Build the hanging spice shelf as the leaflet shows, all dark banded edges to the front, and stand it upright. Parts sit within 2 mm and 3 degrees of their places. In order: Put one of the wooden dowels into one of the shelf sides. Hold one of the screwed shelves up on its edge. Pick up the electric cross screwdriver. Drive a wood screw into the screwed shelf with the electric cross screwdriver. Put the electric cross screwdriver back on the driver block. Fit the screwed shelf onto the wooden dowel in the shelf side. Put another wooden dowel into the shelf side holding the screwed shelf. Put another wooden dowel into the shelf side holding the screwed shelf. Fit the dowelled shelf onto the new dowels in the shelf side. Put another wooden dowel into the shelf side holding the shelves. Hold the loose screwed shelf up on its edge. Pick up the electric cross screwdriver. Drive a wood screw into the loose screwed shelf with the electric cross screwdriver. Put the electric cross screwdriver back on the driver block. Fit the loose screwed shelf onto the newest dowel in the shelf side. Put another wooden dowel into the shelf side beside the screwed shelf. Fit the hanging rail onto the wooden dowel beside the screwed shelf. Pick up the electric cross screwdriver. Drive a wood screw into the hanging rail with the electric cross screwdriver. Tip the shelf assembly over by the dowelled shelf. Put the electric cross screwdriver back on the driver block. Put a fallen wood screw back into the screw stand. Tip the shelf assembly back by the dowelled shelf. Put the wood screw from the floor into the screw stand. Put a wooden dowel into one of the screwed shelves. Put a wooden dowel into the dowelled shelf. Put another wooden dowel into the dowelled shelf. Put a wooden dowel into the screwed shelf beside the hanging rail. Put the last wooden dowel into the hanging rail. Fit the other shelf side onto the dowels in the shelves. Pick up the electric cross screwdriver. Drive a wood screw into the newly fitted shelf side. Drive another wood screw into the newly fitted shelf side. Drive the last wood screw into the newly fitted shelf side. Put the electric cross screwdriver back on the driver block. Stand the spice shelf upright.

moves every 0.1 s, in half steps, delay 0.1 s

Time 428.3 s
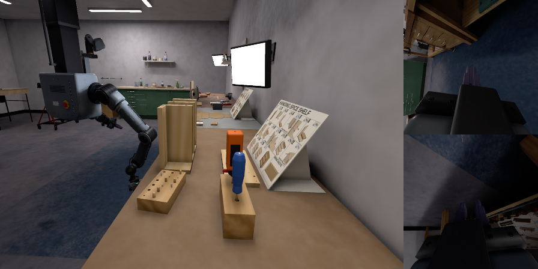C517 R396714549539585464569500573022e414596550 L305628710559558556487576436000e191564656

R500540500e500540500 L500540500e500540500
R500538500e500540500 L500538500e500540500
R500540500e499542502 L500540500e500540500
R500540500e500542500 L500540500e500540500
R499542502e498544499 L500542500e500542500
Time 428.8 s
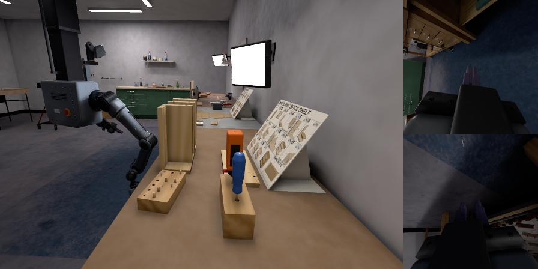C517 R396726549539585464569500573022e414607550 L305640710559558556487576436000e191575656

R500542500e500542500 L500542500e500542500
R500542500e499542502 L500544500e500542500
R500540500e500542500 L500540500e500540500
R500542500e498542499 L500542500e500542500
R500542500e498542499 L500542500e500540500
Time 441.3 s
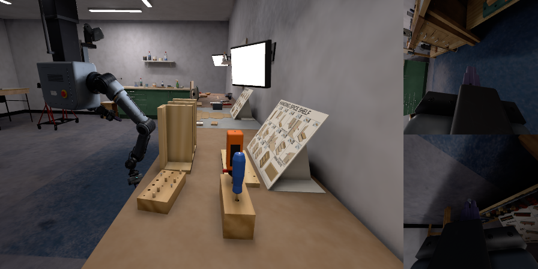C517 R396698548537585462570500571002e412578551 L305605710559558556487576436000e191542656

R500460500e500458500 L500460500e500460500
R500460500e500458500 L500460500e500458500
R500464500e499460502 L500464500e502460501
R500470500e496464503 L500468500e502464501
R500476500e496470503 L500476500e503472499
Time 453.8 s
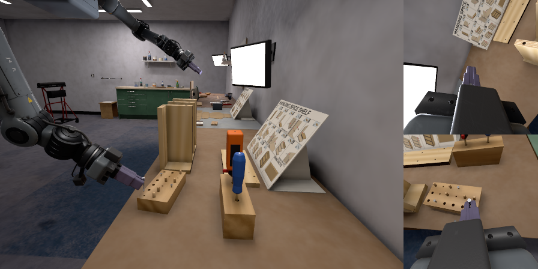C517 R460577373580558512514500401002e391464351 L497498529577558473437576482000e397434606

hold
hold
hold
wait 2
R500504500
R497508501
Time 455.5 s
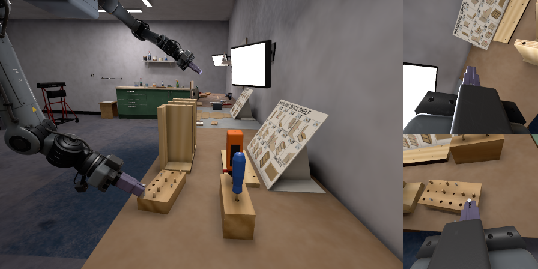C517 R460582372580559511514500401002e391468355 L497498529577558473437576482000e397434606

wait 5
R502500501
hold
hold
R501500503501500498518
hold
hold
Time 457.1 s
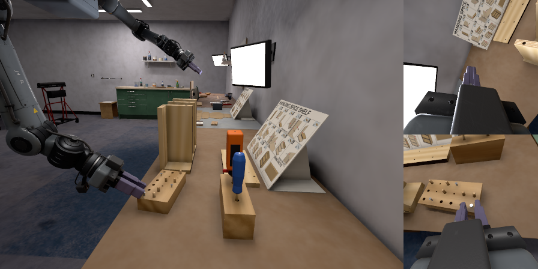C517 R460582373581558511514500401020e391469356 L497498529577558473437576482000e396434606

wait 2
R484478497
R470460497499500502500
R486462507499506513500
R515472529501514522500
R536480541501518527500e536462475
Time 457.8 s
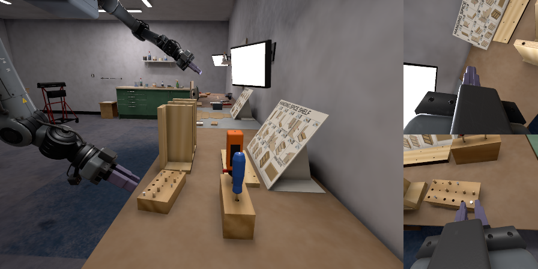C517 R457575374577563508510501400020e391459346 L496498529577558473437576482000e396434606

R540488543502518529500
R540490543501518531500
R541490544501518531500
R541490544500518529500
R538494542500516529500
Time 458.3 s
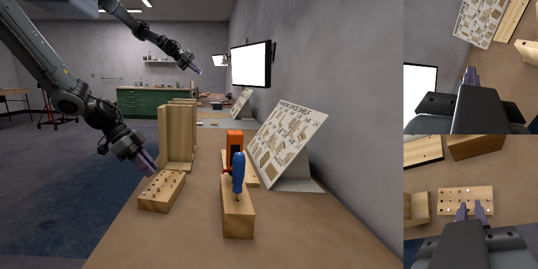C517 R468571386557582497492502400020e401455346 L497498529577557473437576482000e396434606

R531514537501514527500
R526532525501512522500
R512526517
R502510505500502504500
hold
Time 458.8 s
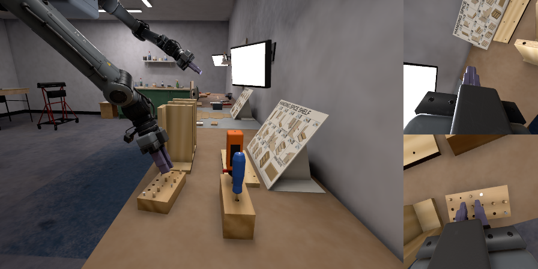C517 R474575393541591492482500402020e407460353 L497498529577558473437576482000e397434606

hold
hold
hold
hold
R502518501
R502534501501502498500
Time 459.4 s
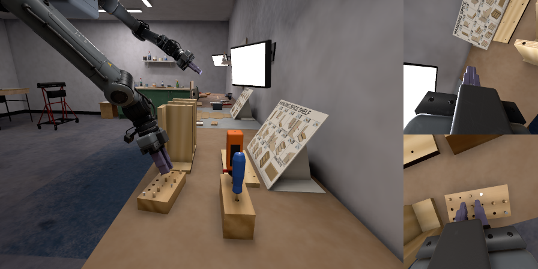C517 R474576393541591492481500402020e408461354 L497498529577558473437576482000e396434606

R501534503e508516521
R500526500
R504512497
R498504499
R500500500
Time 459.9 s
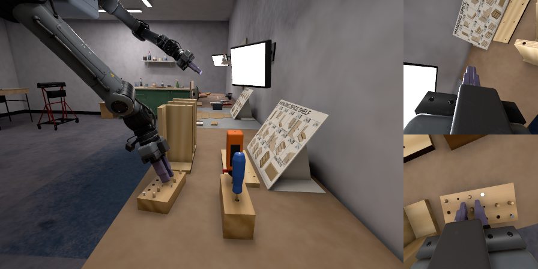C517 R475583393542591492481500402020e409464358 L497498529577558473437576482000e396434606

R500500500500500500480
hold
hold
hold
hold
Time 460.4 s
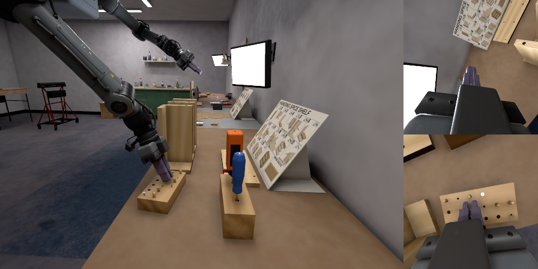C517 R474583393542591492481500402006e409464358 L497498529577558473437576482000e396434606

hold
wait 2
R500480500
R502456501500498500500
R504432506499492497500
R505416513501486494500
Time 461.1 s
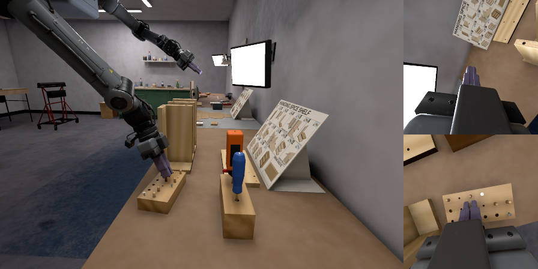C517 R475576393542590492482500402006e408459352 L497498529577558473437576482000e396434606

R506406516502478492500e497444450
R507398519500474491500e496438452
R506396520500474491500e493440455
R505396522502474490500e491440458
R505396522502474490500
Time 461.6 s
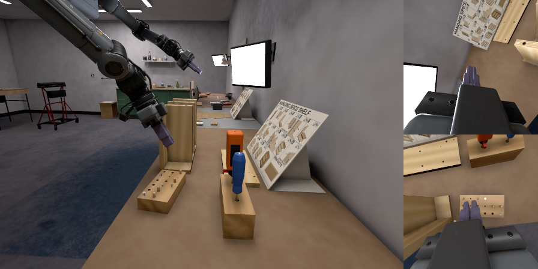C517 R476549398550587503503501400006e406443339 L497498529577558473437576482000e396434606

R507396523501474489500
R508400530500472491500
R508404539501470494500
R509416557500472496500
R509428575500472496500
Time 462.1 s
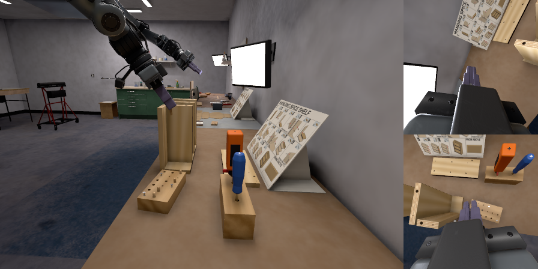C517 R478521407554582517530500405006e404432334 L497498529577557473437576482000e396434606

R512450592498474499500
R511472598496476503500e560534541
R513490605496478503500e569542555
R511500604496480505500e571546566
R508506605497482507500e568546576
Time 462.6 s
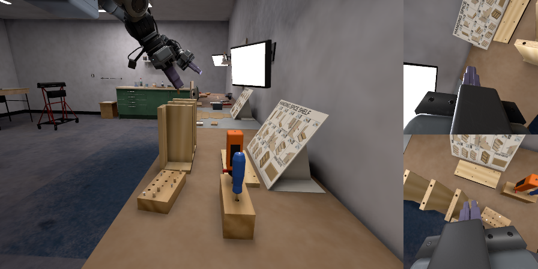C517 R481512433549583527551498414006e420441346 L497498529577558473437576482000e397434606

R511504604495482506500e567540582
R510506606496482505500e565534588
R510506606496482505500e561526591
R511504604495482506500
R511504604495482506500
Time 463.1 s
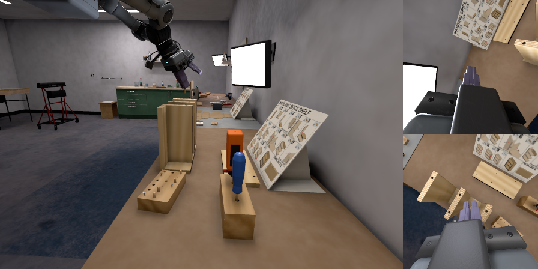C517 R484513462539587531565498424006e438449370 L497498529577558473437576482000e397434606

R509506604497482505500
R509506604497482505500
R508506601496482505500
R510510597496484505500e529490598
R506528576496488503500
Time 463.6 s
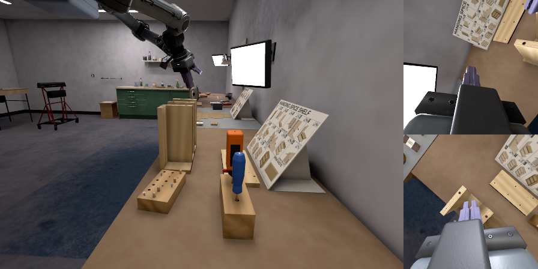C517 R487515491528590534578499437006e448450398 L497498529577557473437576482000e397434606

R505540551499492502500
R502530525499496502500
hold
hold
hold
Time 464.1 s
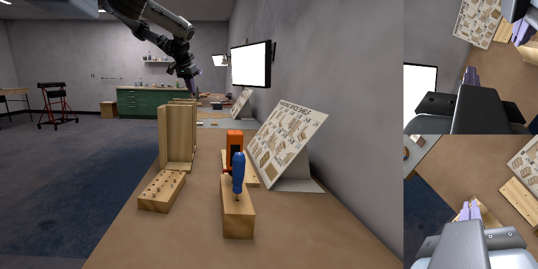C517 R488521501525591534581500441006e448451406 L497498529577558473437576482000e397434606

hold
R500500500
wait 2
R500506500
R500512500502498501500
R499512502
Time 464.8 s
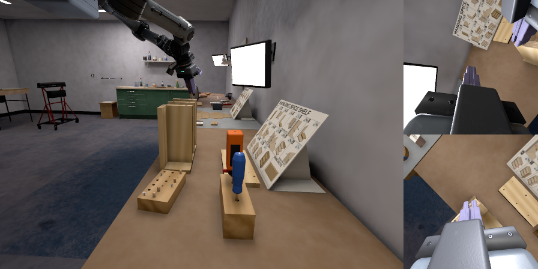C517 R488523501525591534581500441006e448451406 L497498529577558473437576482000e397434606

R500510500
R500510500
R498510499
R498510499
R499512497
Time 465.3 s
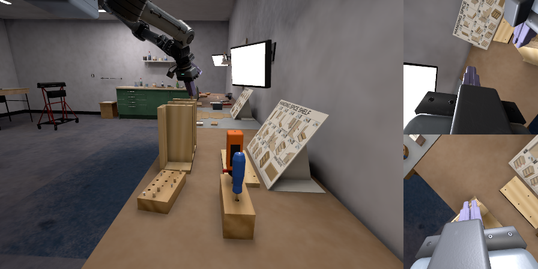C517 R488525501524591535581500442006e447452406 L497498529577558473437576482000e397434606

R498516495
R496518494
R496518494
hold
hold
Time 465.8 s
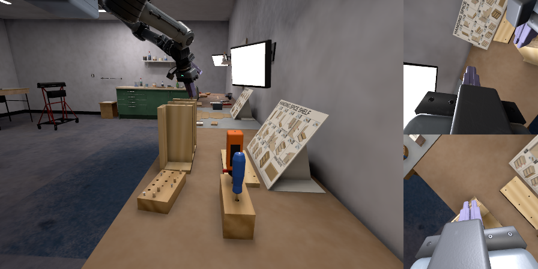C517 R488526501525590535581501442006e446453405 L497498529577557473437576482000e397434606

R499508497500500500500
R500502500500500500514
R500500500
hold
R500500500
R500496500
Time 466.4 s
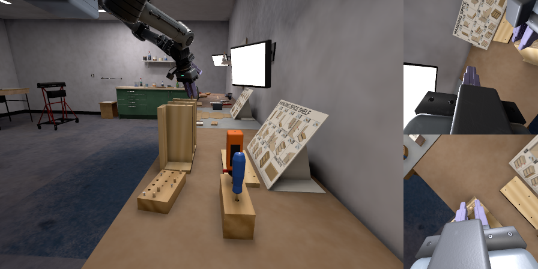C517 R488526500525590535581501442020e447453405 L497498529577558473437576482000e397434606

R499482502
R503468499
R514476493
R520496490497500501500
R515510492
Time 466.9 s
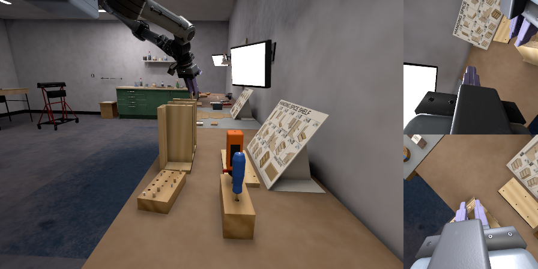C517 R490522499525590535581500442020e448451405 L497498529577557473437576482000e397434606

R505514498
R500516500
R498516499
R497522496
R496530494
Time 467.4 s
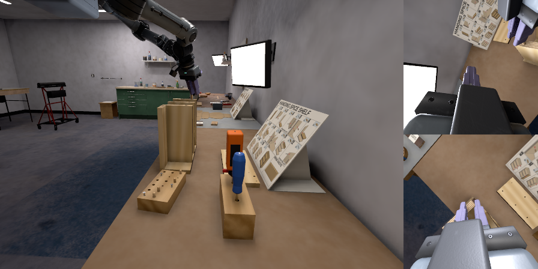C517 R491524499524590535581501442020e447452405 L497498529577557473437576482000e396434606

R496534494
R496536494
R494540493
R495542491
R495540491
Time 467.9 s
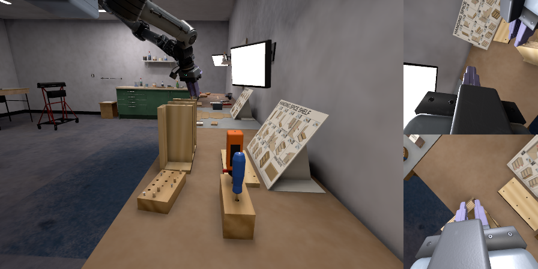C517 R491526499524590536581502442020e447453404 L497498529577557473437576482000e396434606

hold
hold
R496502480498504499500e502496481
R495472464501506498500e504490458
R492464437504510495500e492494428
R491478410503516493500
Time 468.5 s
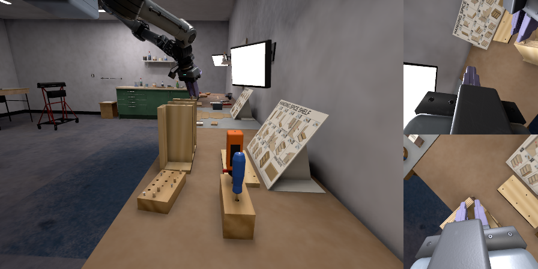C517 R490522494526589537580502440020e446452395 L496498529577558473437576482000e396434606

R484498393503518495500
R484498393504518495500
R487496395504518495500
R486498394504518495500e451484402
R485498396504518495500e447476405
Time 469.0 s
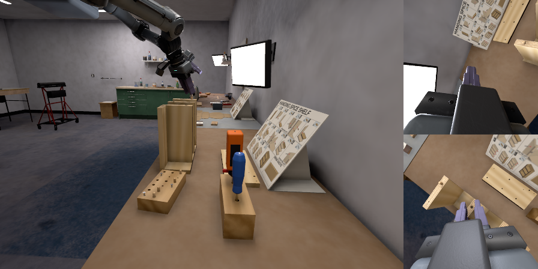C517 R486520465536587535568501427020e434451367 L497498529577558473437576482000e396434606

R486498394503518495500e443472409
R486498394503518495500e439468414
R485498396504518495500e435464421
R485498396505518494500e433458427
R486500394505520494500
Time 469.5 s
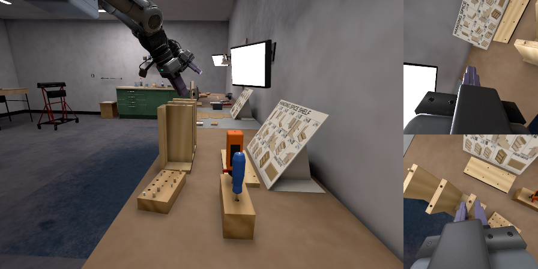C517 R482519436546583530554501416020e417441344 L497498529577558473437576482000e396434606

R486506394504520497500
R487514397504522497500
R485532400501526498500
R485550405501528503500
R488566417500530504500
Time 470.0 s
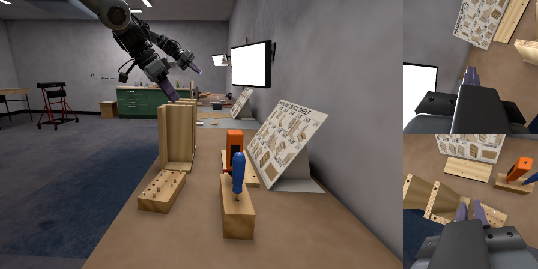C517 R477524407554582521535502406020e403432333 L497498529577558473437576482000e396434606

R487580428498530508500
R486592440499532511500
R490596447498532510500e510540520
R490596451497530512500
R492596452497530512500
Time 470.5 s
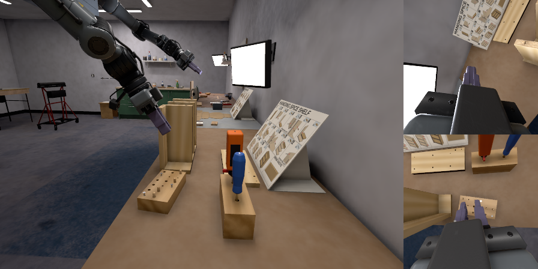C517 R474548389550586505506502400020e403441337 L497498529577558473437576482000e396434606

R490594456497530512500
R489590462498526510500
R494582471499518506500
R495570482500512504500
R497540492
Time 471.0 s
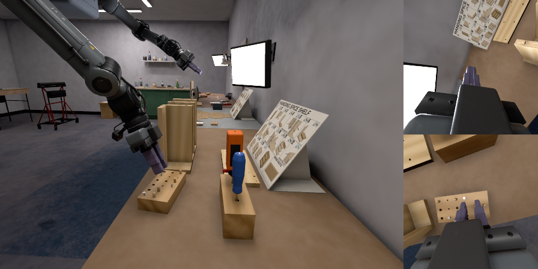C517 R472572379542590493483501401020e405454346 L497498529577558473437576482000e397434606

R498512499
hold
R500500500
hold
hold
hold
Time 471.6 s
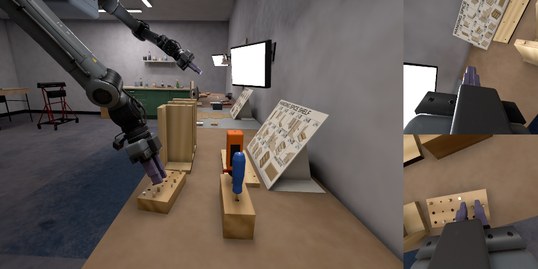C517 R472576378542591493481501402020e405455347 L497498529577558473437576482000e396434606

R500516500
R498532499499502502500e510518520
R497534501e510518522
R500524500e506514516
R498516499
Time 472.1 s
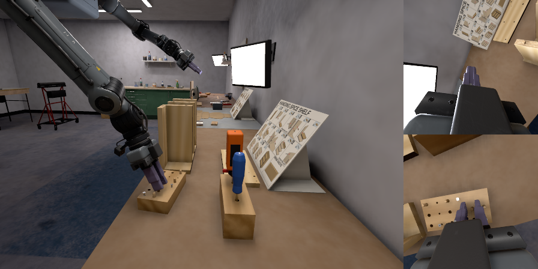C517 R472582378541591492481500402020e406459351 L497498529577558473437576482000e397434606

hold
hold
R500498500498500499480
hold
hold
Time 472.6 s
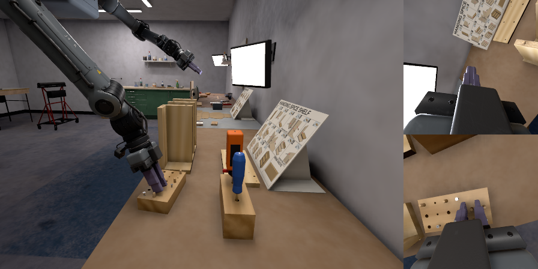C517 R472583378541591491481499402019e406459352 L497498529577558473437576482000e397434606

hold
hold
hold
hold
hold
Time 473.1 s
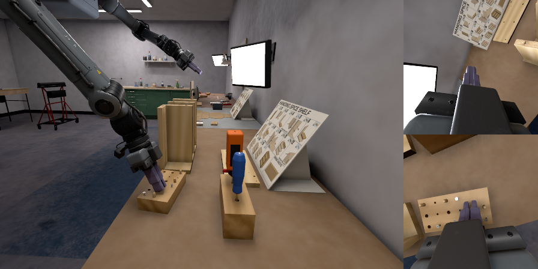C517 R472583378541591491481499402006e406459352 L497498529577558473437576482000e396434606

R500480500
R500454500500498500500
R503430508502492496500
R504414520503484495500
R507402528502478492500
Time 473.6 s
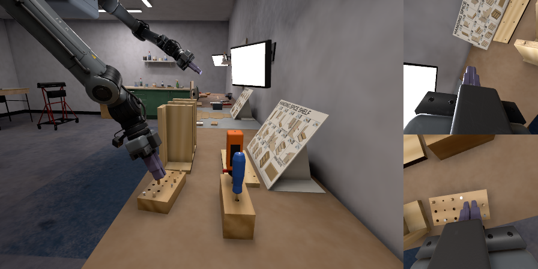C517 R472568380544590495487500401006e404451343 L497498529577558473437576482000e396434606

R510396531501474489500
R509396533501472489500e494436462
R509394533502472490500
R511394534502472490500
R508396535502472492500
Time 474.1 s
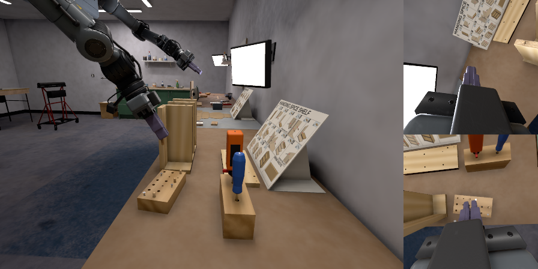C517 R474539389552585508512501401006e401433333 L497498529577557473437576482000e396434606

R509398542502472492500
R509404551502472492500
R512418568499470493500
R514432584497468496500
R514454597497470501500
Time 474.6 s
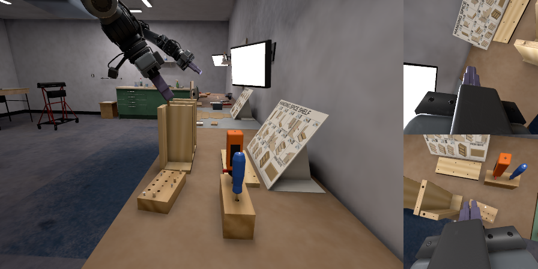C517 R477515406553582522540499408006e402426331 L497498529577558473437576482000e396434606

R516476602496472505500e561540535
R515492609497474507500e574548550
R515502609495476506500e578552561
R513506608495476506500
R515506609494476508500
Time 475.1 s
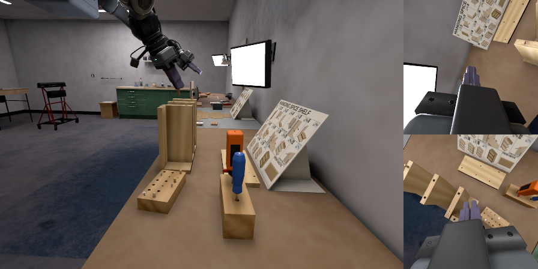C517 R481513435542585531561499421006e421439345 L497498529577558473437576482000e397434606

R516506607494476508500
R513506608495476506500
R513508605495476506500e567518593
R513512599495478506500
R512528578496482505500
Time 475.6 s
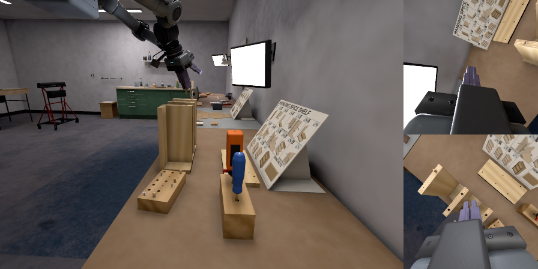C517 R486515464528590534578500437006e440446370 L497498529577557473437576482000e397434606

R505542555498488504500
R502532528499494502500
hold
hold
hold
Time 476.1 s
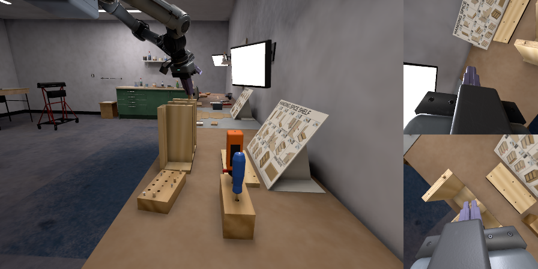C517 R486521471525590535581500441006e442449378 L497498529577558473437576482000e397434606

hold
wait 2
R501506503
R501512503499500502500
R501514503
R501512503
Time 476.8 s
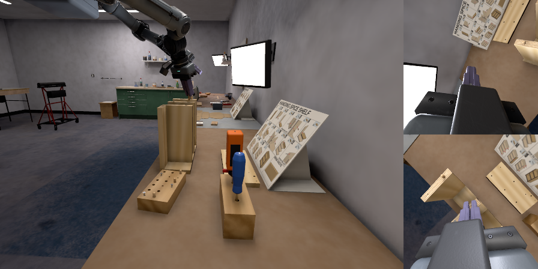C517 R487523472524591534581501441006e442450379 L497498529577558473437576482000e396434606

R500510500
R500510500
R499512497498502499500
R499518497
R497524496
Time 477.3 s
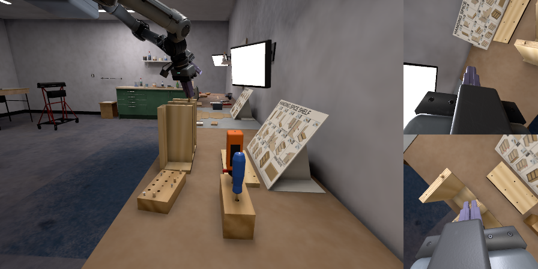C517 R487524472525591534581500441006e442450379 L497498529577557473437576482000e397434606

R497530496
R495530496
R494528495497500501500
hold
hold
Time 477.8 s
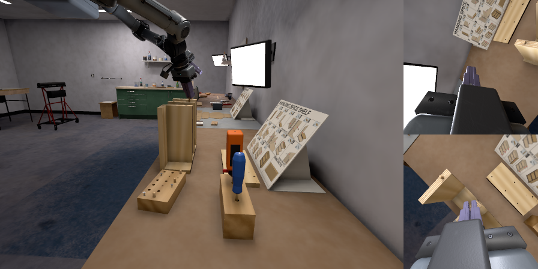C517 R487525473526590535581500441006e441451379 L497498529577557473437576482000e396434606

R497514496497500501500
R498502499499500502500
R499488497
R498478495497500501500
R500480496
hold
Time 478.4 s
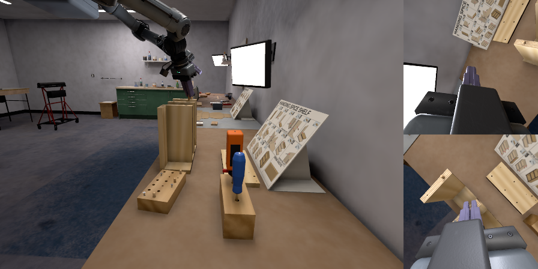C517 R487522472525591534581500441006e442450379 L497498529577557473437576482000e396434606

hold
hold
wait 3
R500502500506500496500
R500504500510500493500
R500506500511500492500
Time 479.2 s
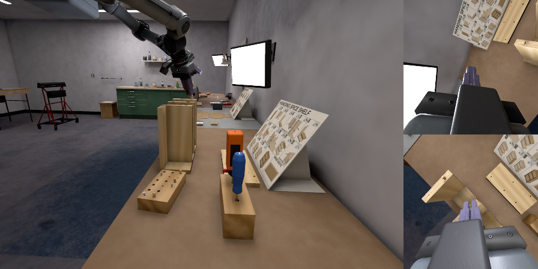C517 R487522472526589536581500441006e440450377 L497498529577558473437576482000e397434606

R502506501511500492500
R500508500
R501508498
R500506500
hold
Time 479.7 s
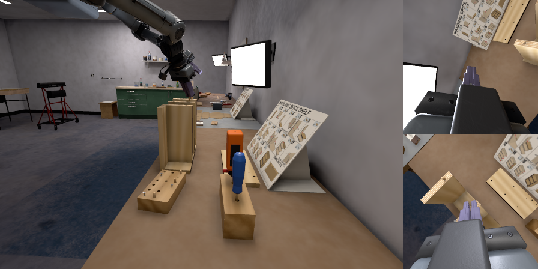C517 R487523472530586541581500441006e438452374 L497498529577558473437576482000e396434606

hold
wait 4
R502504501e503496499
R502510501e502498501
R500514500e498502499
R498516499
